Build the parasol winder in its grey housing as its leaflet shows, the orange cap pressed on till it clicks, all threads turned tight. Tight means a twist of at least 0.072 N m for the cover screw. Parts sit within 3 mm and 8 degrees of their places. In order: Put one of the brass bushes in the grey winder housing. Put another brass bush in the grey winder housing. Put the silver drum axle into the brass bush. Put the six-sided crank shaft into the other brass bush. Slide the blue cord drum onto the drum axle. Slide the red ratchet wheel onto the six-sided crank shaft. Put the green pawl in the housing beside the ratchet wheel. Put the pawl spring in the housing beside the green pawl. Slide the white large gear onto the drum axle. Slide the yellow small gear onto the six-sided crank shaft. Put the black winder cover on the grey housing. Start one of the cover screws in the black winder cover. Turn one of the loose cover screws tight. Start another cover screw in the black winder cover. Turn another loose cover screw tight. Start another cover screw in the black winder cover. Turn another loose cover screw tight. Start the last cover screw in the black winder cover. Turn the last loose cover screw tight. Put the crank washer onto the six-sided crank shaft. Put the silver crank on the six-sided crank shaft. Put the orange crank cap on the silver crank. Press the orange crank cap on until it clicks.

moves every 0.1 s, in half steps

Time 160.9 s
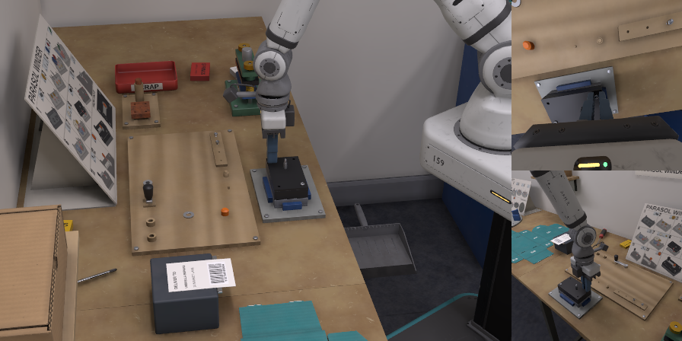C533 R513750635500600500496500600013e556609628

hold
hold
hold
R500498500500466500500
R500498500500430500500
R500498500500408500500
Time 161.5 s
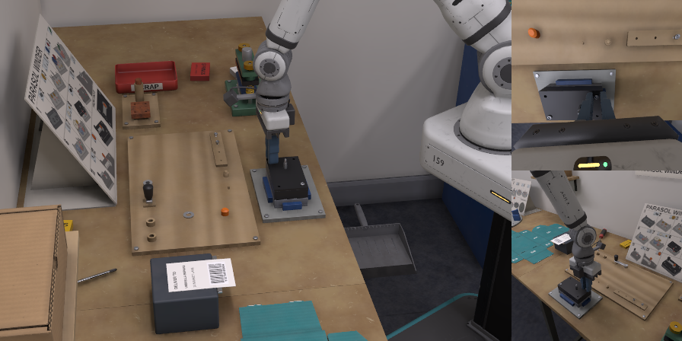C533 R513750636500600500471500596013e556609628

R500500500500396500500
R500500500500390500500
R500500500500390500500
R500500500499390498500
R500500500499390498500
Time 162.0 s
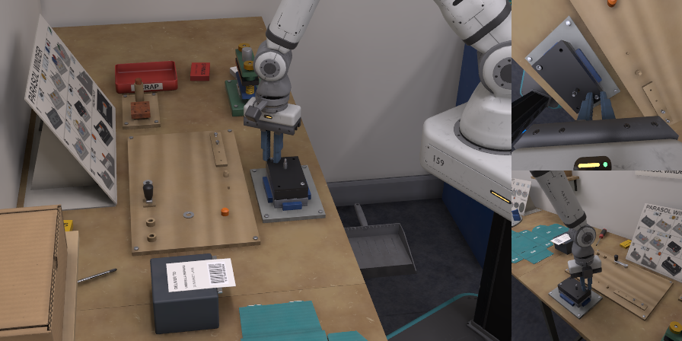C533 R513750635500600500404500528013e555609628

R500500500497390500500
R500500500498390501500
R500498500500390500500
R500498500500390500500
R500500500500390500500
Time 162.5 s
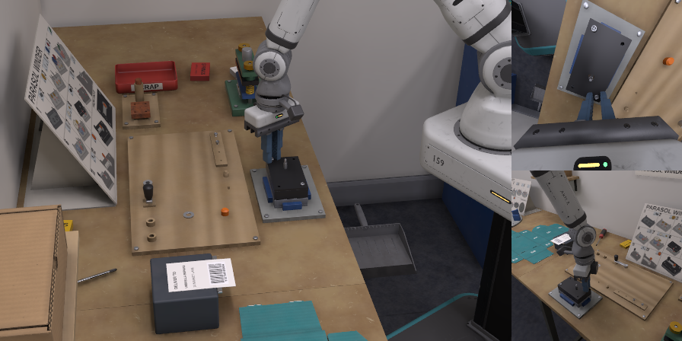C533 R513750635500600500427500432013e556609628

R500500500499392498500
R500500500499390498500
R500500500498390501500
R501500502498390501500
R500500500500390500500
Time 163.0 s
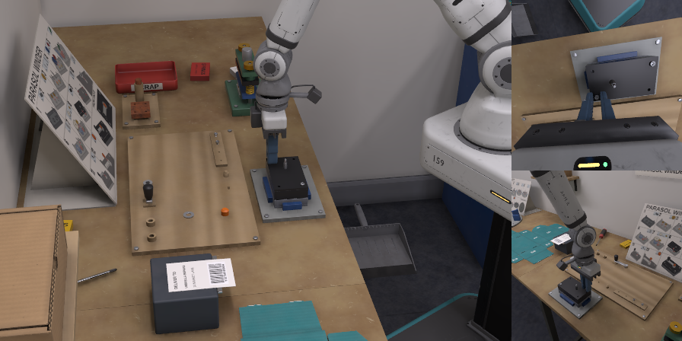C533 R513750636500600500520500402013e556609628

R500500500500390500500
R500500500500390500500
R500500500500390500500
R500500500500390500500
R500500500499390498500
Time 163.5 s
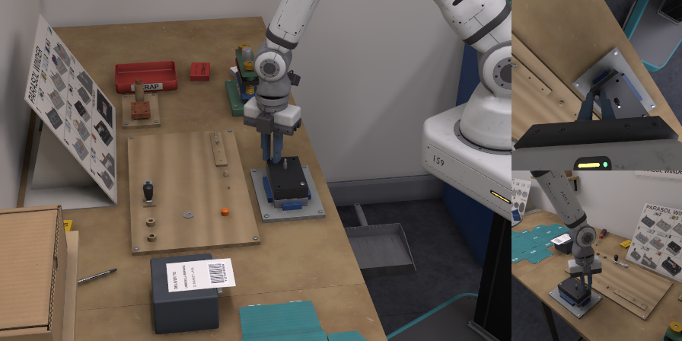C533 R513750635500600500594500466013e555609628

R500500500499390498500
R500500500498390501500
R500500500498390501500
R500498500500392500500
R500500500500394500500
